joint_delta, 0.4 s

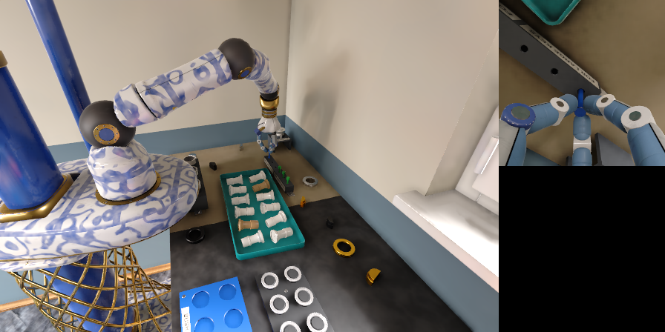R joints -13 66 45 75 -50 58 -43, 508 353 853, 1 1 -100, -33 94 0, 9, tips 0 -13 147, 9 5 148, -12 7 147. Torso joints 581. Base. Camera 311 -570 1354, 10 84 -53, 99 -14 -3

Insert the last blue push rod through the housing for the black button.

R503487505503507509497491t500510494i487492490m515491491 B500500500
